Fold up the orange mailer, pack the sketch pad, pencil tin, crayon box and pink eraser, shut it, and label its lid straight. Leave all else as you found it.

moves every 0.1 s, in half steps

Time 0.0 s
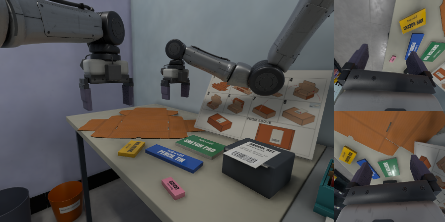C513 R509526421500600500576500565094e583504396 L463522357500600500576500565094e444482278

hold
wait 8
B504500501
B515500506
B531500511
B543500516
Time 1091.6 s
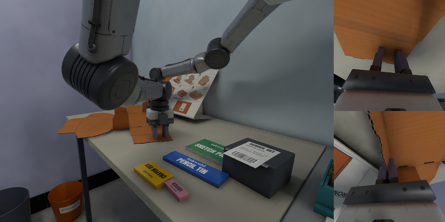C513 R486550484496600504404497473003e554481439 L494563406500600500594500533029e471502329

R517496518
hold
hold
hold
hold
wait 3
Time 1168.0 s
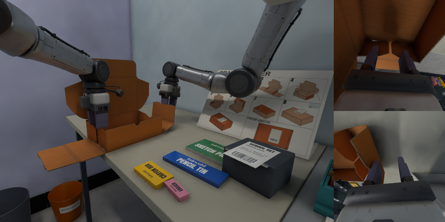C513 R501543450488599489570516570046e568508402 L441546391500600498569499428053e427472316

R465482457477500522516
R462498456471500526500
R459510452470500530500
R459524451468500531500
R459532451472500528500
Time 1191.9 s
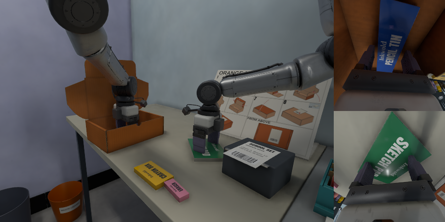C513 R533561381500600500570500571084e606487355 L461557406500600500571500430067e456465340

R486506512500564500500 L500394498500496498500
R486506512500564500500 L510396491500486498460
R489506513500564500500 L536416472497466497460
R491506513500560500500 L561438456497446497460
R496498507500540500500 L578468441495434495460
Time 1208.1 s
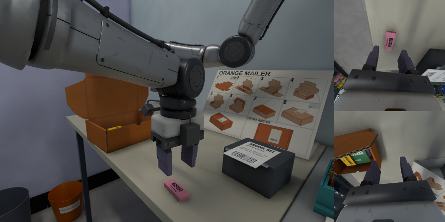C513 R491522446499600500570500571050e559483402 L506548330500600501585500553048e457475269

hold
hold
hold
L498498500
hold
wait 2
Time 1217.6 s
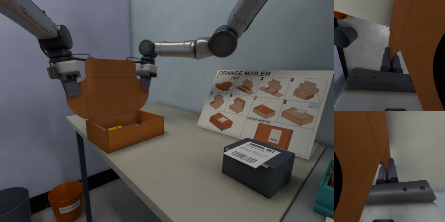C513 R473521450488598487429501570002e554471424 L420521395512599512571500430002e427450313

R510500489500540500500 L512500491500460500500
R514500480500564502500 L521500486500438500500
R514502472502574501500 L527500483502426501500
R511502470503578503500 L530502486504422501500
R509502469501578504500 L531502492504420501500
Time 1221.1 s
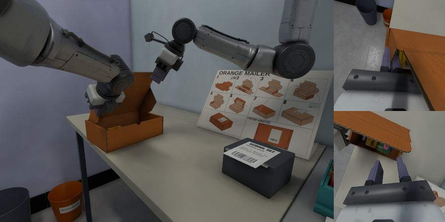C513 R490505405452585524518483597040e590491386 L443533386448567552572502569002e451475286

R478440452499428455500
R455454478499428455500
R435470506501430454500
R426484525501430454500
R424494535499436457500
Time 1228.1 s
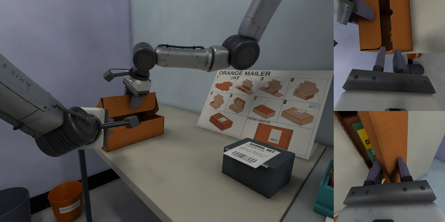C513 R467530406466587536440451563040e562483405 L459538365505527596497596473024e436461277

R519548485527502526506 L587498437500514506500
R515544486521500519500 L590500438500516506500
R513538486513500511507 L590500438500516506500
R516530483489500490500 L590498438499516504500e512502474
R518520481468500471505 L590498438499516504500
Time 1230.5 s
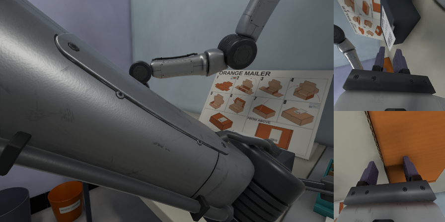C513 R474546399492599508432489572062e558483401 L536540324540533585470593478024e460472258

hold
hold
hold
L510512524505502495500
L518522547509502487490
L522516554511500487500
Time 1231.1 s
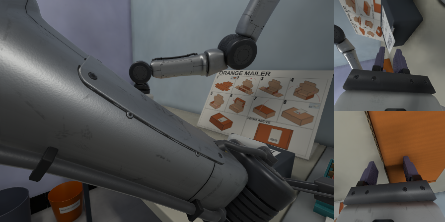C513 R474546399492599508432489572062e558483401 L538542328542529586473595481024e462475263

L517504537507500488476
L510500516504500493500
L502500508
hold
R500502500
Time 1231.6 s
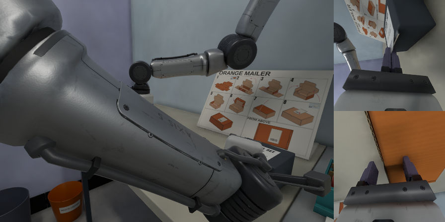C513 R474546399492599508432489572062e558483401 L540543333543523587479597485000e464478268

R502480500498500499500
R502454501497500497500 L500498500499500502500
R503442514497500497500 L502486501494500508500e494492485
R505446528497500497460 L505472505489500515500e498486466
R511458543497500497460 L513462509483498523500e513486445
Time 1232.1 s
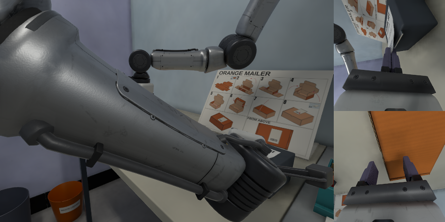C513 R475536401494600506432492572063e559482404 L540540333542529586473594481000e463477265

R515468552498500499460 L520456516482498525500
R516476556498500499500 L525444516484500525500e528492454
R516482556497500497500 L525434518485500522500e516498482
R513484559497500497460 L506424523493486514500e513498486
R513484561498502499460 L485416529502468501500
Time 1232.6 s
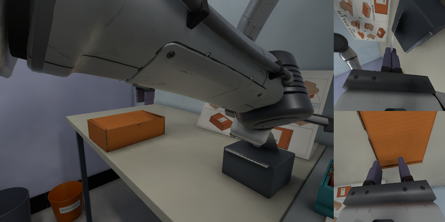C513 R479530415497600503431495573037e562480413 L545525338531547582458585467000e468475255

R517484560498502499463 L453434545509456496500
R518484557497500497500 L430464567511452493500
R516482562 L414488585513452495500
R514482565498500499500 L413498590513452495500e520524532
R518484562497500497500 L414502584511452493500e520526538
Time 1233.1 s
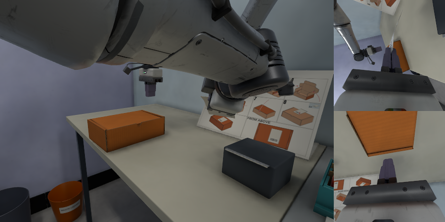C513 R483525431498600501432498573000e565476421 L528516355497539592477589462000e474478256

R517484558497500497500 L414502584511452493500e525528543
R510488541 L412502584513452493500e530528546
R504496517 L414502584511452495500e534530553
L411506582503448497500e540532562
L409510583495444497500e548532577
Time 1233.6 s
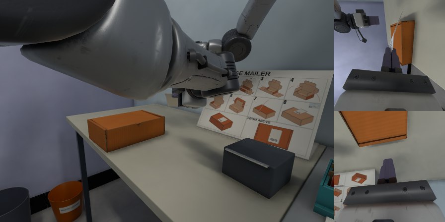C513 R485523439500600499432500573000e566474425 L506516376460532586498593464000e482485269

L408514585491442496500
L407514583488442495500
L409514581486440495500
L409514581486440495500
L411514582486440495500
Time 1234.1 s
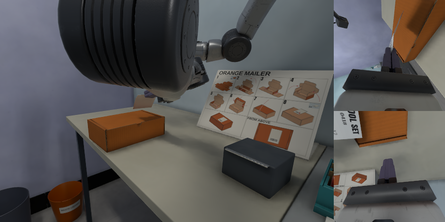C513 R485523439500600500432500573000e566474425 L482520397425541552521589461000e495491295

L413514580486442495500e525486648
L442508556491460498500
L475502525496482499500
hold
hold
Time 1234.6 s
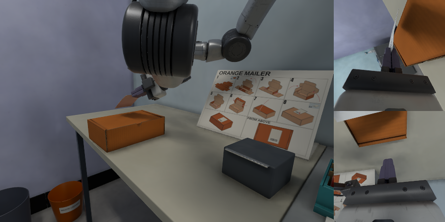C513 R485523439500600500432500573000e566474425 L469522408414545525535586463000e499488317

hold
hold
hold
R500500502 L502500500
hold
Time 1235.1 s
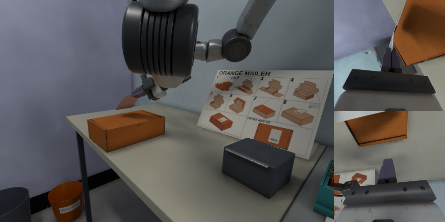C513 R485523439500600500432500573000e566474425 L470522409414545525535586463000e499488317

hold
L500500502
hold
L499504502
L498512500500502500500
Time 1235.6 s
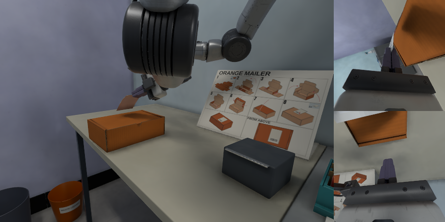C513 R485523439500600500432500573000e566474425 L470522409414545525534586463000e499488317

L496522501
L498530500
L505536497502500501500
L517546485505500505500
L523554476508500508500
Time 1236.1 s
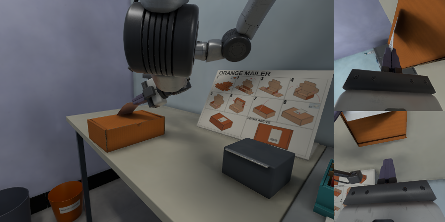C513 R485523439500600500432500573000e566474425 L471530408414543527533588464000e499488318

L519552477511500510500
L511544487511500510500
L505530495510500508500
L504518499507500504513
L502508500
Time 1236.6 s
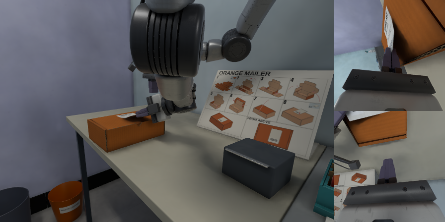C513 R485523439500600500432500573000e566474425 L473540405411534530526592472000e501488319

hold
hold
hold
hold
hold
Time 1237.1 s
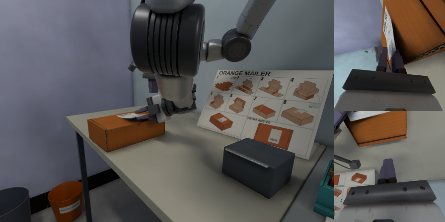C513 R485523439500600500432500573000e566474425 L474540405411534530526592472013e501488319

hold
R483508490 L508498492
R442526467 L530492470
R403540444 L544496452502510500500
R388546433 L543516448508530492500
R397552441 L526536465513548486500
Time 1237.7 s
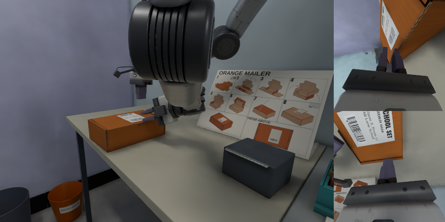C513 R470530430500600499432501573000e549472418 L481540397415535539526593472013e502490307

R419562456 L506548490515552484500
R443570469 L489554513513550486500
R469558483 L488542517510534489500
R486534493 L492522508505516495500
R500514500 L500506502
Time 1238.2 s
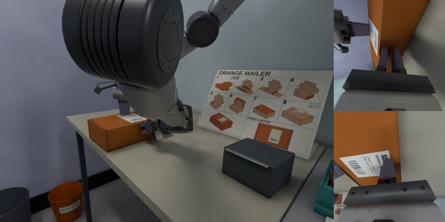C513 R456544423500600499432500573000e529464406 L480551397437538567526593472013e490490300

hold
hold
R502504500
hold
R505504497
R516506483
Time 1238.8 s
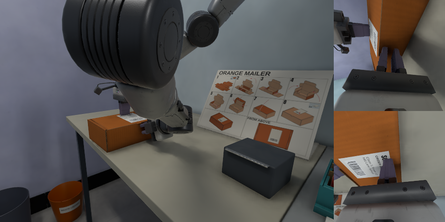C513 R456544423500600500432500573000e529464406 L480551397437538568526593472013e490490300

R532508469
R540508461
R540510461
R539510459
R541510459
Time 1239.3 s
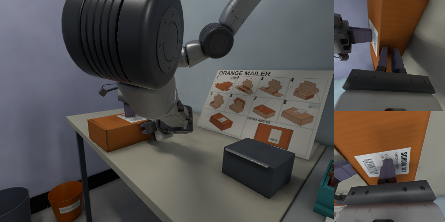C513 R464545414499600501431498573000e541473406 L481551397437538568526593472013e490490299

R541510459
R541510459
R541510457
R538510462
R527510475
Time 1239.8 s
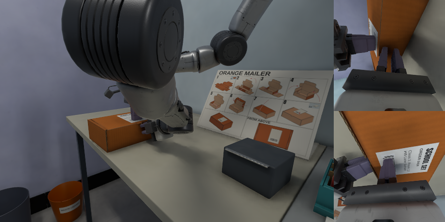C513 R472545406499600501431498573000e552479404 L481551397437538568526593472013e490490299

hold
hold
R512464507497502497540 L514488464500500500540
R521424526497502497540 L523474428500500500540
R531412556498502500540 L504458408498500500540e471490402
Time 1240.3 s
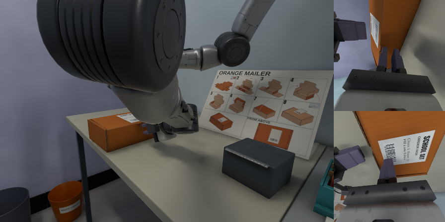C513 R475536409500600500432500573000e555480407 L483547388437538568526593472013e490490292

R545430580498500500540 L467440420500500500540
R553440598500500500540 L443430428500500500540
R554446592500500498540 L442432434500500500540
R537468557500500498540 L464456455500500502540
R514488523500500500540 L485482481500500502540
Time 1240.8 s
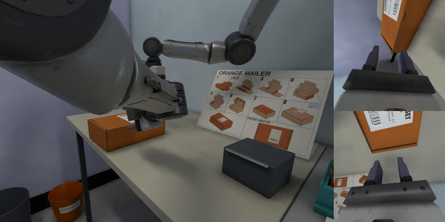C513 R486523427500600499432500573043e567477420 L473533373437538568525593472053e478484271

R501500504500500500540 L500498498500500500540
R500500502500500500540 L500500500500500500536
R500500500500500500537
L500500500
hold
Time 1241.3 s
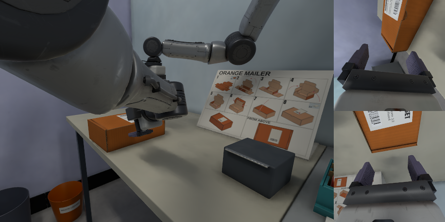C513 R486523428500600499432500573088e568477420 L472533373437538568525593472094e478484270

hold
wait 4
R500500498 L500502498
hold
hold
hold
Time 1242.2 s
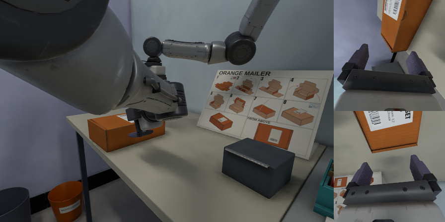C513 R486523427500600500432500573094e568477420 L472533373437538568525593472094e478484270

hold
hold
hold
hold
hold
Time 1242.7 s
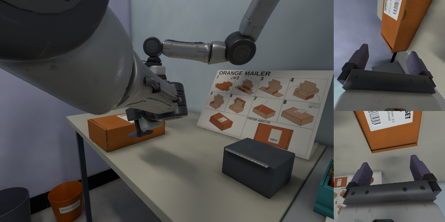C513 R486523427500600500432500573094e568477420 L472533373437538568525593472094e478484270

done
